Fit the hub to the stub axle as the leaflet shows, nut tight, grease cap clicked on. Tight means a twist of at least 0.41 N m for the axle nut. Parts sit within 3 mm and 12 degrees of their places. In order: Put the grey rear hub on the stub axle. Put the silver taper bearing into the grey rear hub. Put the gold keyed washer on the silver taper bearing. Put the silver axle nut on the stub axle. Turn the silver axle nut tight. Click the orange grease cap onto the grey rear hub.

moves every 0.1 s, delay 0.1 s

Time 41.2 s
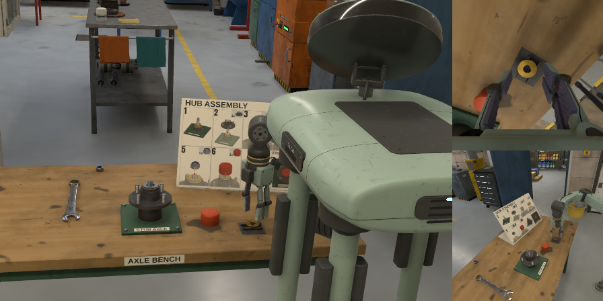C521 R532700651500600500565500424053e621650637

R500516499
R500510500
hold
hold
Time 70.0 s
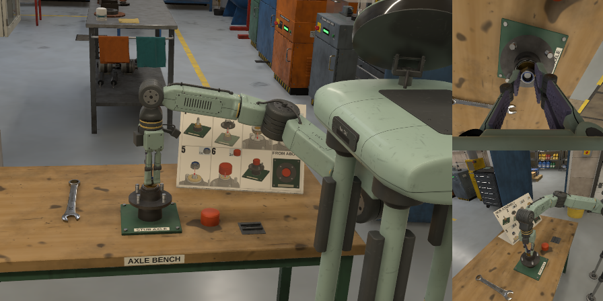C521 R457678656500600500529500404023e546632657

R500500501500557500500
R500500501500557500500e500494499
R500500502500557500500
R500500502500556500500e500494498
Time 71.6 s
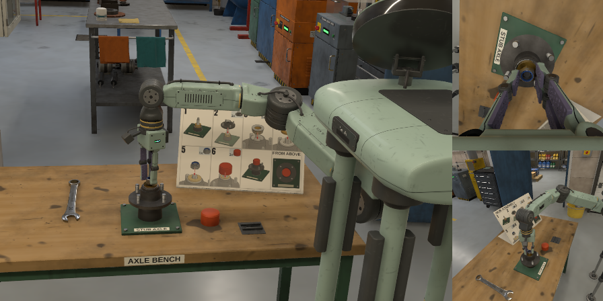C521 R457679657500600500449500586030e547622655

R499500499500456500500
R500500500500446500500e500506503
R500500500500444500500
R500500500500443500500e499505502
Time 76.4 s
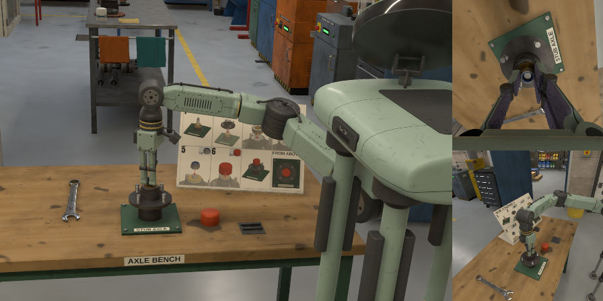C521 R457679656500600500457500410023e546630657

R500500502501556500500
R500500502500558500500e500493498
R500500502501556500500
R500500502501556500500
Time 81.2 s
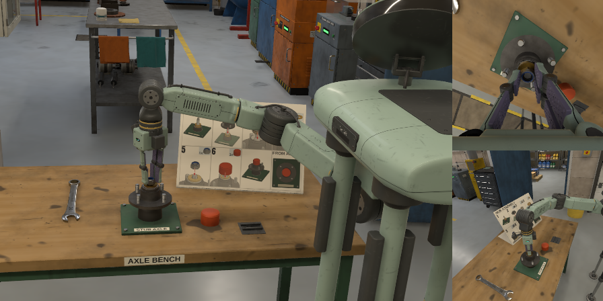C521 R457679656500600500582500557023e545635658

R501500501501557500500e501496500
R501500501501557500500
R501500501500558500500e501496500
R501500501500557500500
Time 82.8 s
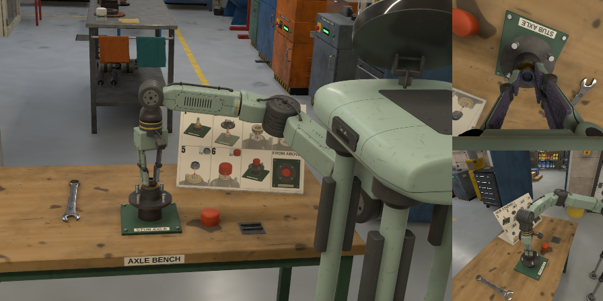C521 R457679656500600500404500471023e547628657

R501500502500557500500
R501500502501557500500e501493498
R501500502501557499500
R501500502500554500500e499491497
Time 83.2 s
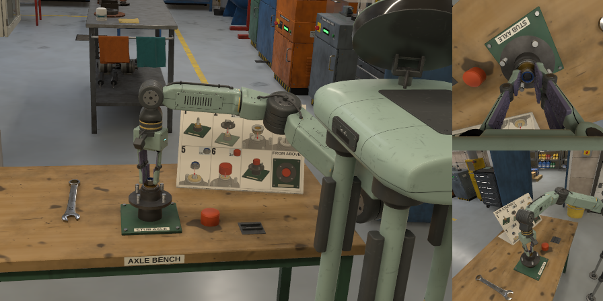C521 R457679656500600500409500542023e547626656

R501500502501544500500
R501500501501531499510
R501500501500518499509
R501500501500503500500
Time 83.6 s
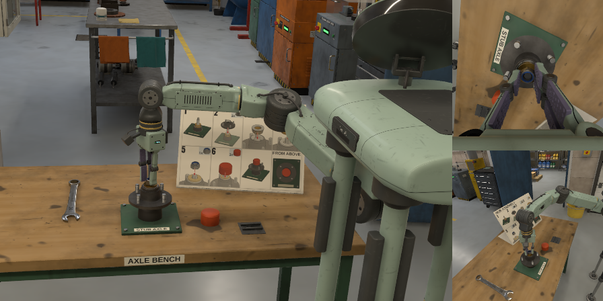C521 R457679656501600500449501586027e547623655

R500500500501478500500
R499500500501456500500e499504501
R499500500500446500500
R500500500499444500500e500506502
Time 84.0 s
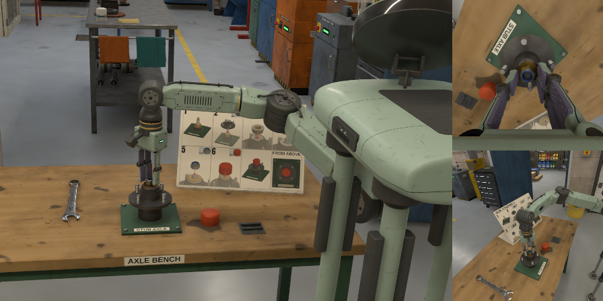C521 R457679657500600500413500549032e547625656

R501500500499444500500
R500500500500443500500e499505502
R500500500500443500500
R500500500500444500500e499505501
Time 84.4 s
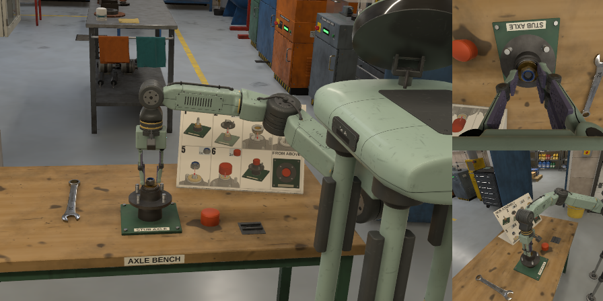C521 R457679656500600500405500468032e547628657

R500500500500444500500
R500500500500444500500e499504501
R500501500500445500500
R500501500500444500500
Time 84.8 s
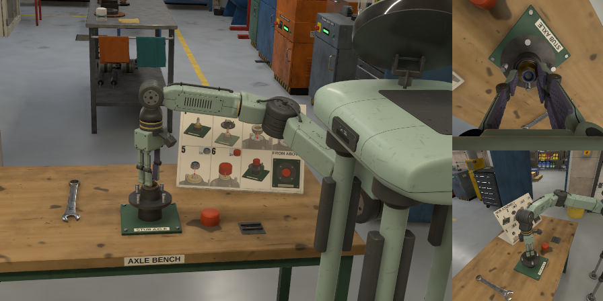C521 R457679657500600500451500413032e546630657

R500500500500444500500e499504501
R500500500500445500500
R500500500500444500500e499502500
R500500500500443500500
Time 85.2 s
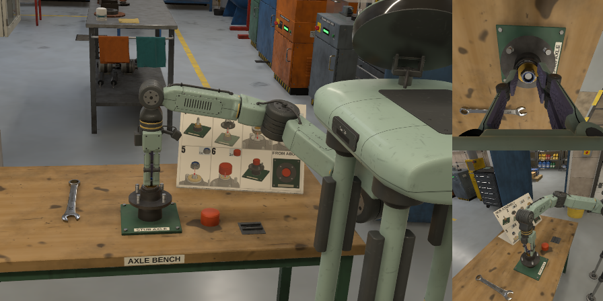C521 R457679656500600500531500405032e546632658

R500499500500443500500
R500500500500444500500e498502500
R499501500500443500500
R500500500500444500500
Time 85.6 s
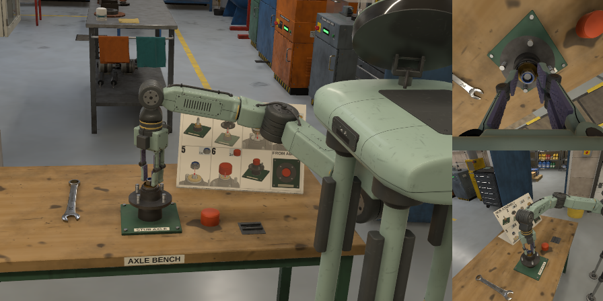C521 R457679657500600500592500461032e546634658

R500500500500444500500e500503501
R500500500500445500500
R500500500500445500500e500501500
R500500500500445500500
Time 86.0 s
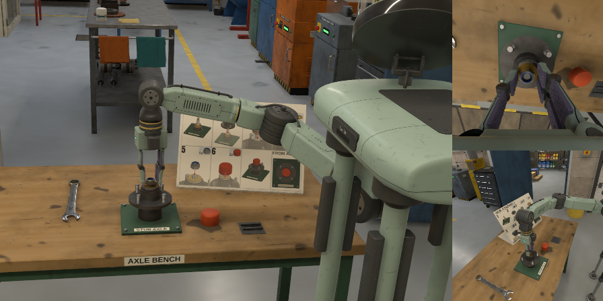C521 R457679657500600500591500541032e545635658

R500500500500456500500
R500500499500470500481
R500500500500483500500
R500500500500493500500
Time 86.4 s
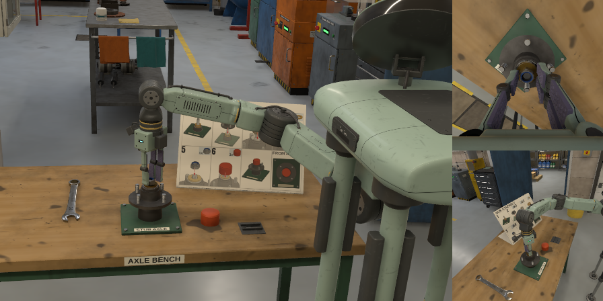C521 R457679656500600500552500585026e545637658

Re501496500
hold
hold
hold
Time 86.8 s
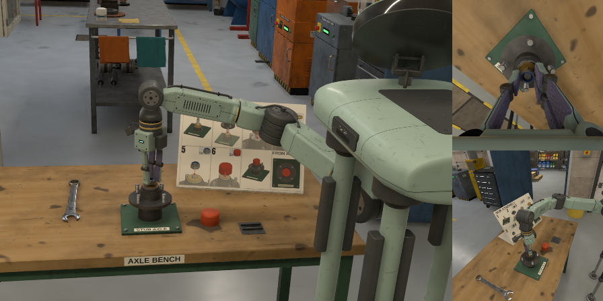C521 R457679656500600500550500587023e545636658

R501500501500524500500
R501500501500547500500e500498500
R501500501500557500500
R501500501500557500500e502496500
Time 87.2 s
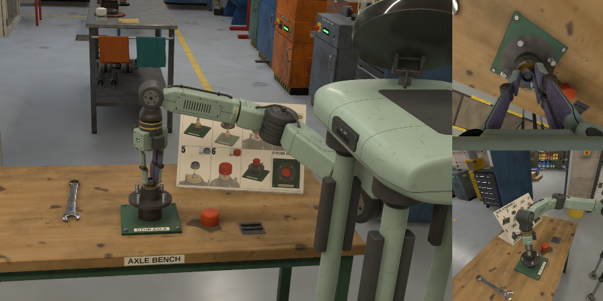C521 R457679656500600500582500557023e545636658

R501500501500556500500
R501500501500556500500e500497500
R501500501500558500500
R501500501500558500500e501495500
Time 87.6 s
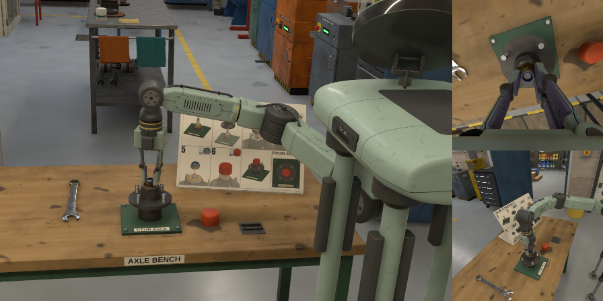C521 R457679656500600500598500478023e546635658

R500500501500558500500
R500500501500557500500e500495499
R500500501500558500500
R500500501500557500500e501494499
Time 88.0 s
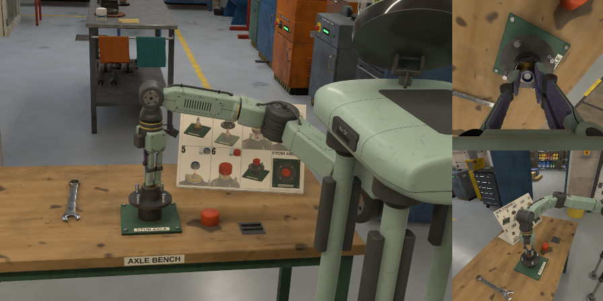C521 R457679656500600500548500412023e546633658

R500500501500556500500
R500500502500557500500e499493498
R500500502500557500500
R500500502501557500500
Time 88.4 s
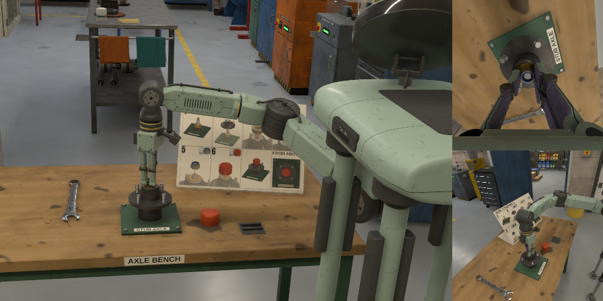C521 R457679656500600500467500406023e546631657

R500500502501557500500e501495499
R500500502501556500500
R500500502501545500500e500493498
R500500502500535500500
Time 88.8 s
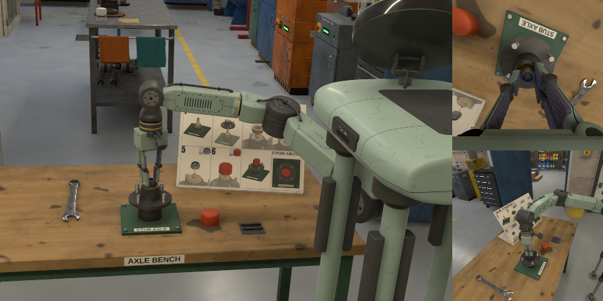C521 R457679656500600500409500459023e546629657

R501500502500529500500
R501500502501529500500
R501500502501529500500e501495499
R501500502501529500500
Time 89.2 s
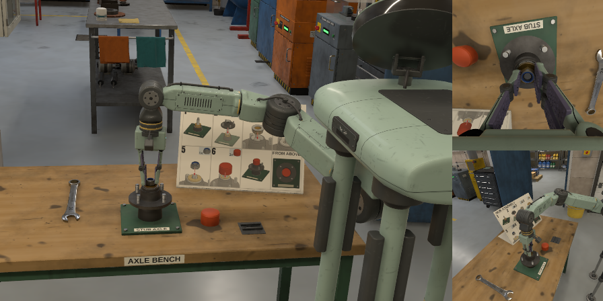C521 R457679656500600500400500501023e547628657

R501500502500529499500
R501500502500529499500e500495498
R501500502501529500500
R501500502501528500500
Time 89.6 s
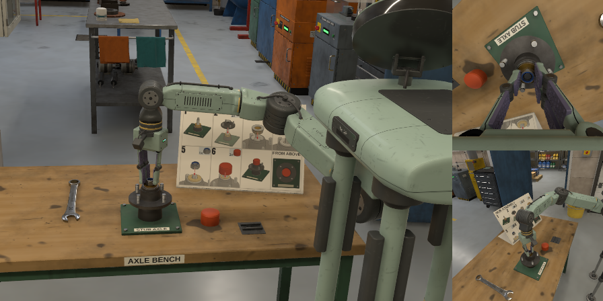C521 R457679656500600500409500541023e547626656

R500500500500500500500
hold
hold
hold
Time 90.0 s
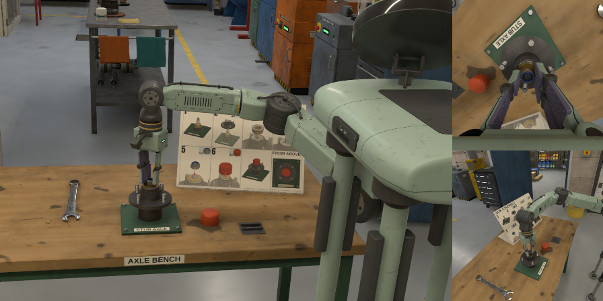C521 R457679656500600500411500546023e547626656

hold
R500499500500501500500
R500498500500509500500
R500498500500519500500e500494498
R500498500500525500500
R500498500500526500500
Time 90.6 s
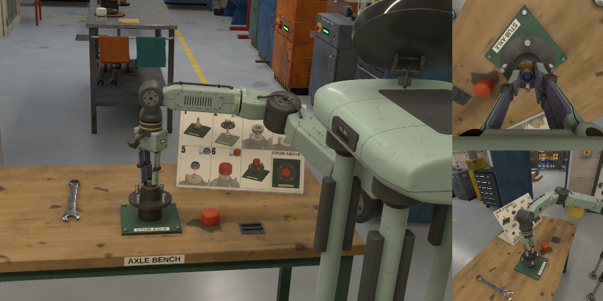C521 R457679656500600500420500560023e547625656

R500498500500526500500
R500498500500524500500
R500498500500517500500e500495498
hold
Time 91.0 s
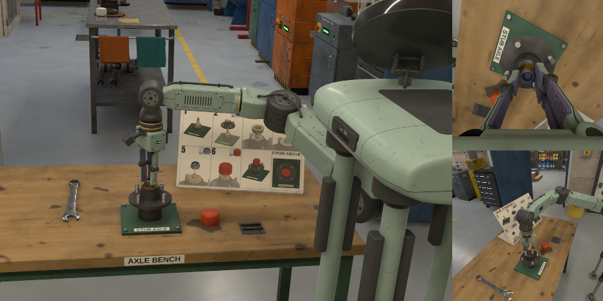C521 R457679656500600500446500584025e547624655

hold
hold
R500500500500500500500
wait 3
R499499500500501500510
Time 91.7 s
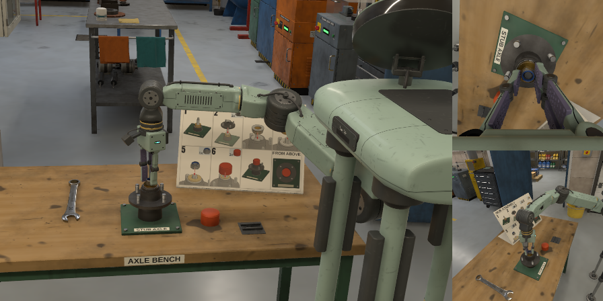C521 R457679656500600500448501585024e547624655

R498498500500498501508
R498499500500478501500
R500500500500457500500e499505502
R500501500500446500500
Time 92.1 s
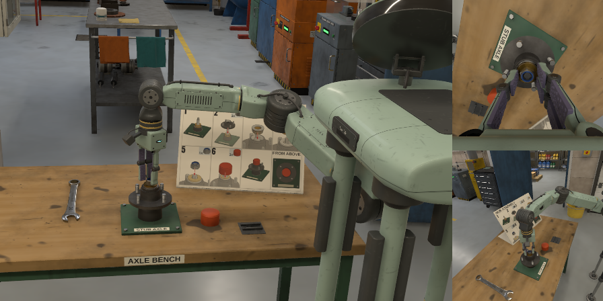C521 R456679656500600500423500564032e547625655

R500500500500447500500e500506502
R501500500500460500500
R500500500500477500500
R500501500500484500500
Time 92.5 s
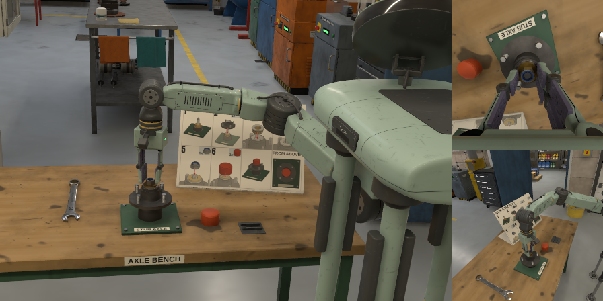C521 R457679656500600500401500514032e547627656

R500500500500486500482
R500499500500491500500
R500500500
hold
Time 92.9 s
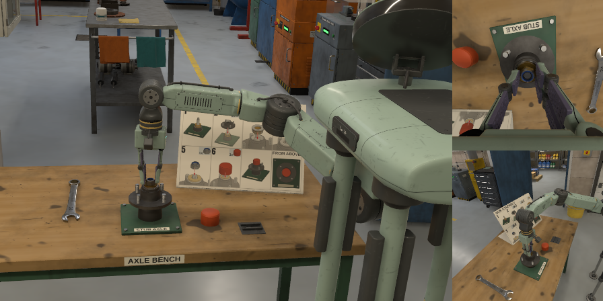C521 R457679656500600499400500497026e546628656

hold
hold
hold
R499500499500510500500
